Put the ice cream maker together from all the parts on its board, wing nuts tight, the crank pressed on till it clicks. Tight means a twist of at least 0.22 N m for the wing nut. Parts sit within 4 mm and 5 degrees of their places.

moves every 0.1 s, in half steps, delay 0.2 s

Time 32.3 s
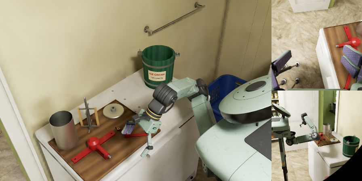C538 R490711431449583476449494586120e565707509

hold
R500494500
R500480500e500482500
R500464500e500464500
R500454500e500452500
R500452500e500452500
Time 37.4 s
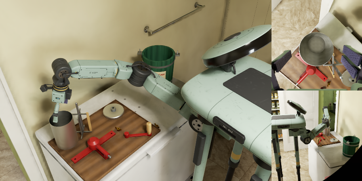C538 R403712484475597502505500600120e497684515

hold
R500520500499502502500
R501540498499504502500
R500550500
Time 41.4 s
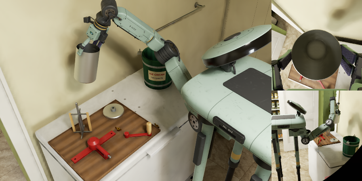C538 R445662540451586515556518581109e535673544

R608516570510518487500
R609516566511518489500e576514528
R611516565510516490500e593506521
R611512565509514492500e604498512
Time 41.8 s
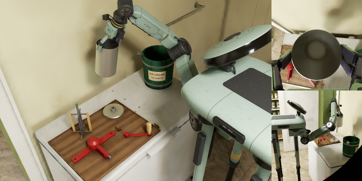C538 R467666554461588528567506574109e552675551

R611508565508514493500
R602502558505512496500e596500500
R590500554504510498500e592496492
R573496543503508500500e570498491
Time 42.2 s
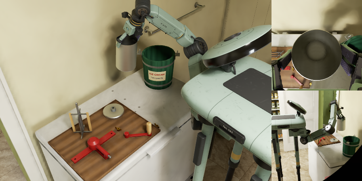C538 R487668566466587535573501569109e574676553

R552494530503506500500
R527494518
R513496510500502500500
R508498503
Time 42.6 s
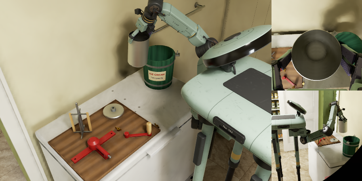C538 R499667573468587538576500565109e584676552

R504498501
hold
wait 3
R501496498
hold
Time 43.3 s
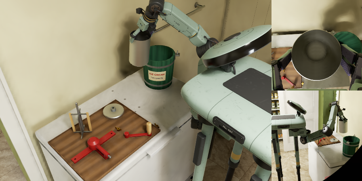C538 R500667574468587538576500565109e585676552

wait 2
R519494517
R542490540
R563486569498500499500e543496487
R570486584500500497500e542490482
R572490593498502496500
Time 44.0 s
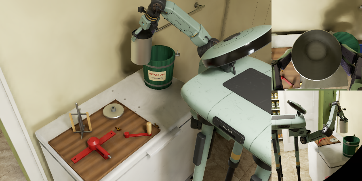C538 R507666582468587537576500565109e590676551

R571498592498502496500
R564514584496500495500
R553528566498500496500
R538542546
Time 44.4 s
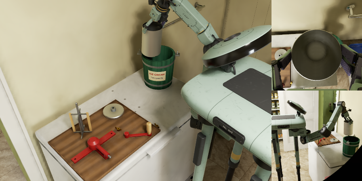C538 R520665599471589535576499565109e594676550

R524554531498502499500
R511568516497500498500
R501584508497500498500e535534504
R498588503497500498500e537534501
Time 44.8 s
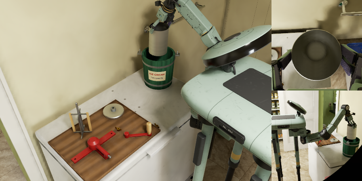C538 R527675608473590534576499565109e600684552

R499590502497500498500
R498588503497500498500
R498590503495500496500
R496582502
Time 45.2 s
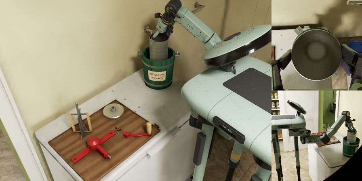C538 R526697609475591532576498565109e607693553

R497574500
R500560500
R503546500
R501532498
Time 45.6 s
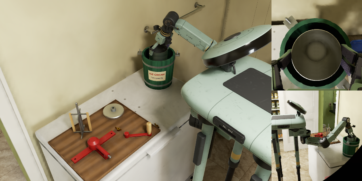C538 R526713610476592531576498565109e610701553

R500520497
R501508498
hold
hold
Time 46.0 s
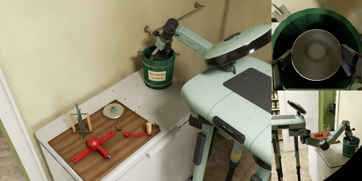C538 R526719610476592531576498565109e612705553

hold
R500504500498500499500
R500512500
R500516500498500499500
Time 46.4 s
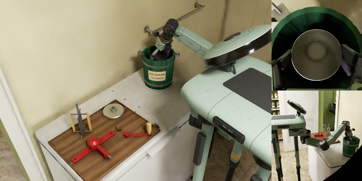C538 R526719610476592531576498565109e612705553

R500514500
R498510499
R501506498
hold
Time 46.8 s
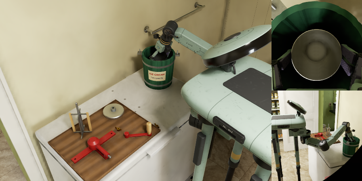C538 R526722610476592530576498565109e612706554

hold
R499502502
hold
R499504502500500500514
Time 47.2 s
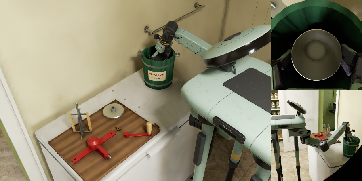C538 R526723609476592530576499565109e612706553

R499502502
hold
hold
hold
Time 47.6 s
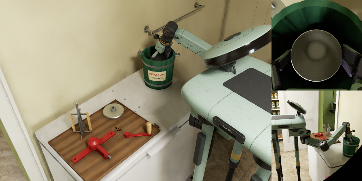C538 R526723610476592530576499565119e612706554

hold
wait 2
R501472498
R501448498500500500460
R496436495500500500460
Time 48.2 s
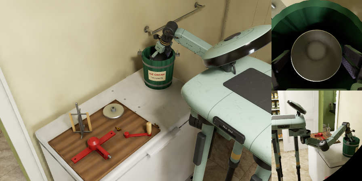C538 R526719610476592530576499565120e612705553

R488444486500500500460
R465452463500500500460
R443462439500500500460e467472507
R427468421500494500460e460474510
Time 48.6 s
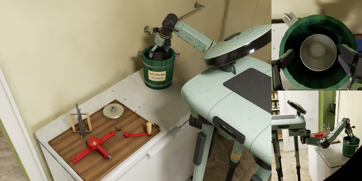C538 R523709606476592530576499565101e608698554

R419470412500490500460e453474512
R416472405500482500460
R416476405499476502466
R413480406502470504500
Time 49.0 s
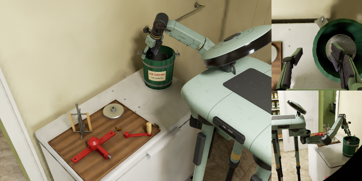C538 R507703588474592529572498570064e599692556

R412482405504468505500
R415490404506466505500
R413498403508462506500
R413508406506460505500e439506514
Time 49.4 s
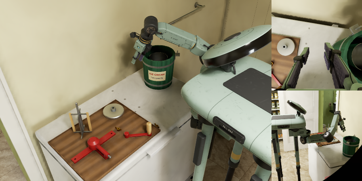C538 R489699568466591525555498584040e588688557

R413514406505460506500e432510513
R412514405504460505500e429510511
R412510405501460506500
R415504407496462505500
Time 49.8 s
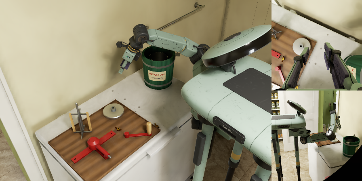C538 R471701548457588518529495596040e574689560

R415504407494462505500
R415502407494464505500
R412500405492464507500
R413500406494468508500e408516485
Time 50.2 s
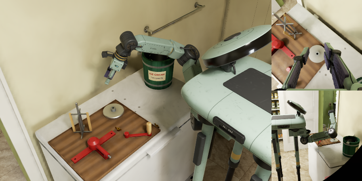C538 R453702528452587502502498600040e556690559

R412502407496472509500e410514479
R419504415498476509500
R431504429500482507500
R447506447500488507500
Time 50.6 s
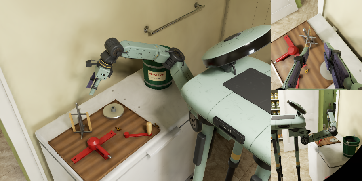C538 R433703507448585488479501598040e538691554

R466510469501492506500
R483506487
hold
hold
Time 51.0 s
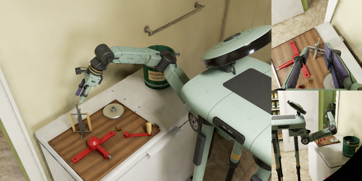C538 R427704501447583486474500597040e530691551

hold
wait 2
R500500503
hold
hold
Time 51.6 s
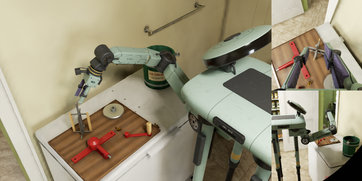C538 R427704501446583486474500597040e530692551

hold
R490522497
R479544494
R475554493
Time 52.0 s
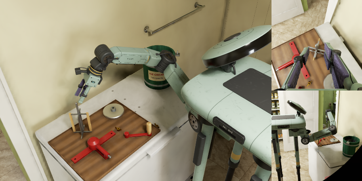C538 R427704501446583486474500597040e530692551

R476546495
R482536494
R485530496
R490518497
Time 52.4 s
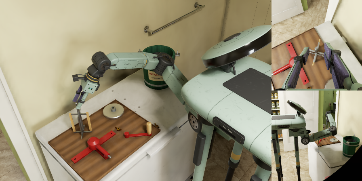C538 R421715500447583486474500597040e527697551

R496510499500500500461
R498504499
R498504499
hold
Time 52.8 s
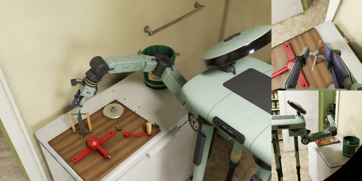C538 R420718499447583486474500597036e526698551

hold
hold
hold
R505480504
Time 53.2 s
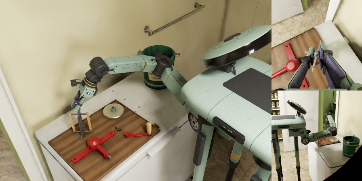C538 R420718499447583486474500597010e526698551

R513462513
R534446531
R553444549
R569442565e561494526
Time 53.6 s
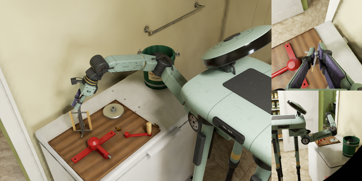C538 R422714501447583486474500597009e529695552

R576440576
R576440578
R572438583
R570438586
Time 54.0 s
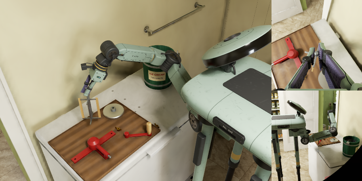C538 R438700517446583486474500597009e543694557

R565438590501502498500
R558436595501514496500
R553432599500528493500
R549434598503540492500e532448484
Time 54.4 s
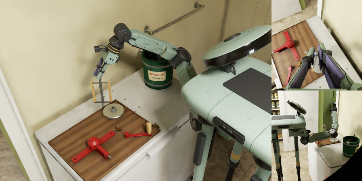C538 R451687536447584488478500597009e554690559

R547436599509548494500e535446481
R552440603513554500500
R558442605516560505500
R566448604517564508500
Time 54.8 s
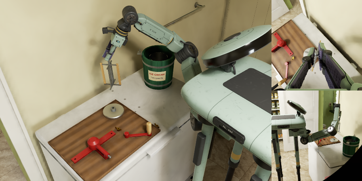C538 R462674556450586508509496599009e562679555

R573454596513564510500
R583462592507568510500
R593468586501568508500e550476481
R596476579494566505500
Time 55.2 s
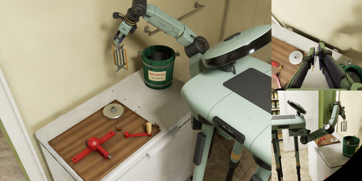C538 R477665577455581538554490584009e575671551

R601480575489564501500
R605486573488562499500
R607490567488558499500e517490488
R609498566493554500500e524500495
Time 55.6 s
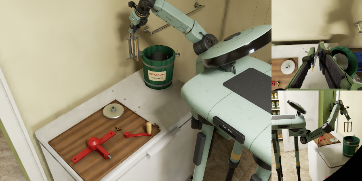C538 R498661593475583549586496551009e582666547

R607504562497548500500e534504496
R597512554503540502500
R577518541505530504500
R549524525504518501500
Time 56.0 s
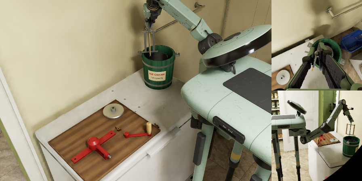C538 R517661605490585552598498522009e589667546

R524522511503510500500
R508514503
hold
hold
